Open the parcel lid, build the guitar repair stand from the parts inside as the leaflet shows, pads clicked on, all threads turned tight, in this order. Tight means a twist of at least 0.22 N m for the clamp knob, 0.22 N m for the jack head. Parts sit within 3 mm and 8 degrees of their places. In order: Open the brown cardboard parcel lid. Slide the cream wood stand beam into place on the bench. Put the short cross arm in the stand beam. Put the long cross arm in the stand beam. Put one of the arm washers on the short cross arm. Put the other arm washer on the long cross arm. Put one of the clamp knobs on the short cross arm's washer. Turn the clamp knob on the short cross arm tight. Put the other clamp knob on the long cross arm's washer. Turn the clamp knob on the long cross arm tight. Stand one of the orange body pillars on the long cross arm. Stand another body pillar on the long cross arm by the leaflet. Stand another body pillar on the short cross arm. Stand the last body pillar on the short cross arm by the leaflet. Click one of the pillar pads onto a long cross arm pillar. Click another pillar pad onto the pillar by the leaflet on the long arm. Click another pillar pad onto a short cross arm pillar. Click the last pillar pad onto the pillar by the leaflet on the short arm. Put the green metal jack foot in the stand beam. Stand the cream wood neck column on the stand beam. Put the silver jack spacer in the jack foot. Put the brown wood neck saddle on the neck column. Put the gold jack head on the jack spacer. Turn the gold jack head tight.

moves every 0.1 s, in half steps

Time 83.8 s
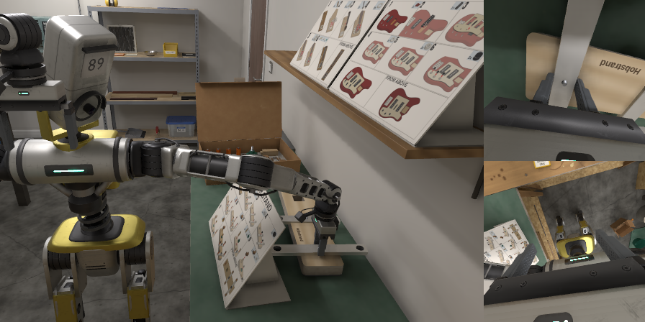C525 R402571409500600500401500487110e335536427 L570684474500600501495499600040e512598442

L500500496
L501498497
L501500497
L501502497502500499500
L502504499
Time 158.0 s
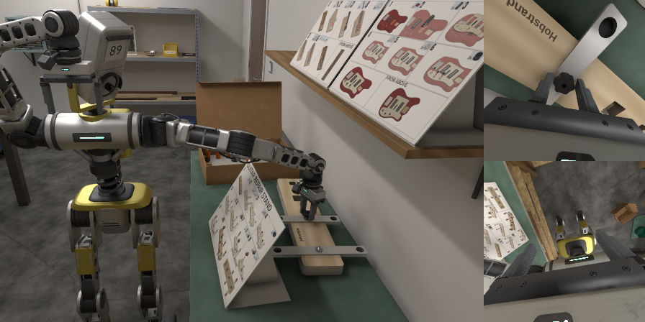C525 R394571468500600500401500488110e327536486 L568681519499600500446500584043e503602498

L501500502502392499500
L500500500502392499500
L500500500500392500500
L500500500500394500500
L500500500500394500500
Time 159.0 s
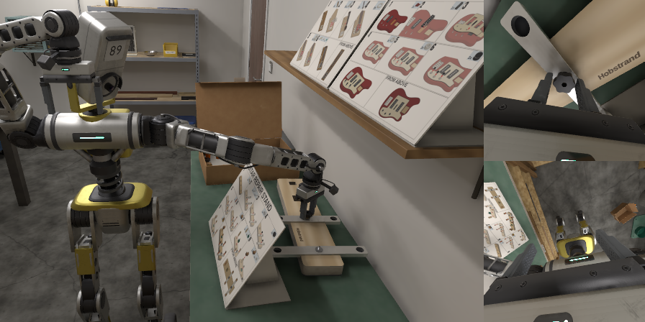C525 R394571468500600500401500488110e327536486 L568681519500600501426500433043e502606496

hold
L499500498500500500460
L499500498500500500460
L500500500500500500463
hold
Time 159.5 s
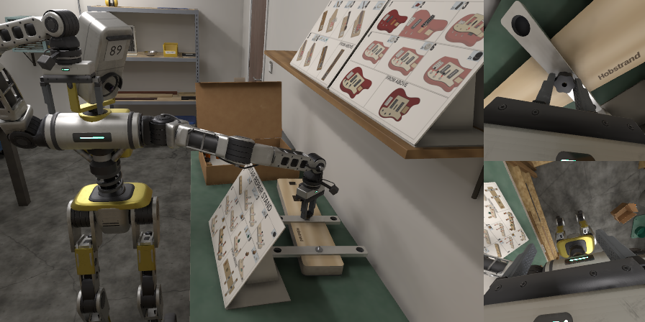C525 R394571468500600500401500488110e327536486 L568681519499600500426500433034e502606496

L500500500500516500500
L500500500500558500500
L500500500500594500500
L499500498498606501500
L499500498498608501500
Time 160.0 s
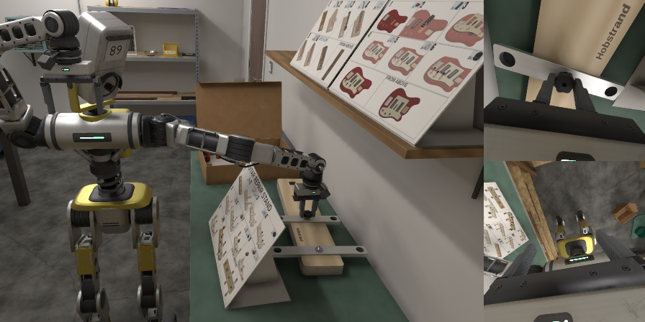C525 R394571468500600500401500488110e327536486 L568681519500600501400500495034e503605497

L499500498498608501500
L499500498498608501500
L499500498499608503500
L497500499499608503500
L497500499499608503500
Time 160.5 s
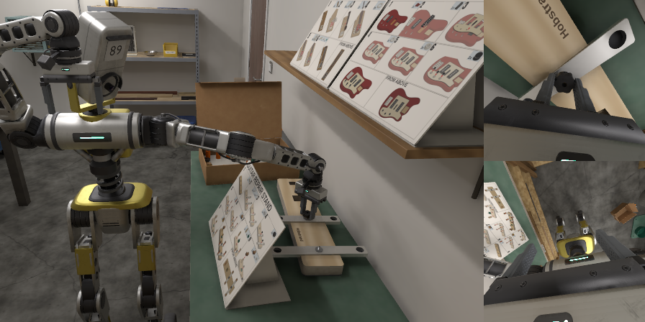C525 R394571468500600500401500488110e327536486 L568681519500600501443500582034e503603497

L497500499499608503500
L497500499499608503500
L497500499499608503500
L497500499499606503500
L497500499501608502500
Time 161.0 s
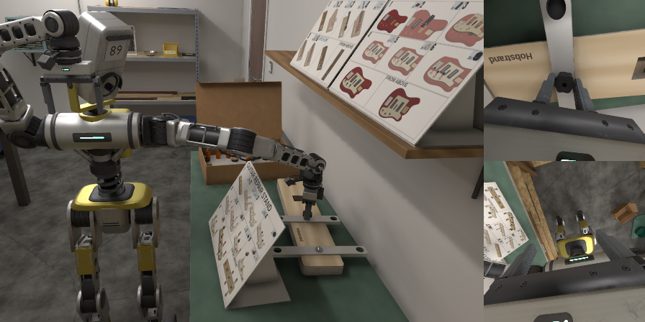C525 R394571468500600500401500488110e327536486 L568681519500600500538500593034e504600499

L498500501501608502500
L498500501499608503500
L498500501499608503500
L498500501501608502500
L498500501499608503500
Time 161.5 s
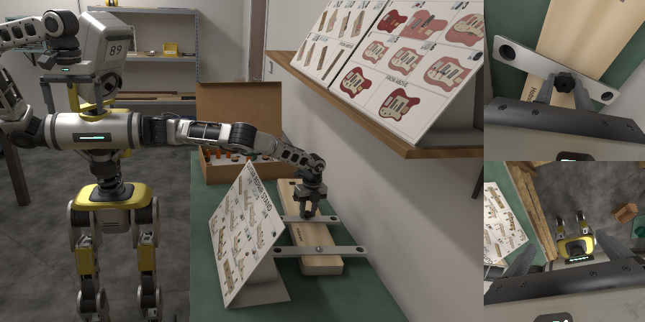C525 R394571468500600500401500488110e327536486 L568681519500600501599500517034e504597501

L498500501499608503500
L498500501499608503500
L498500501499606503500
L498500501501606502500
L498500501501592502500
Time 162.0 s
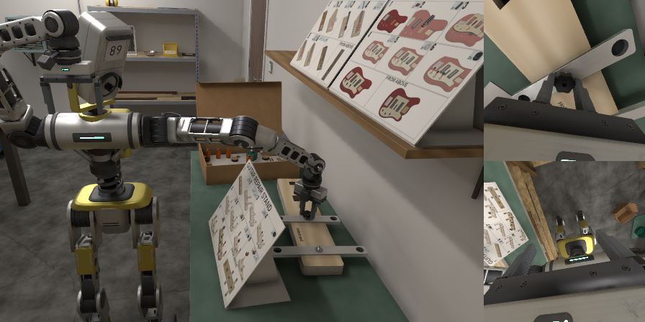C525 R394571468500600500401500488110e327536486 L568681519500600500568500427034e505593504

L500500500501550502500
hold
L500500500501502502500
hold
hold
L500500500501500502510
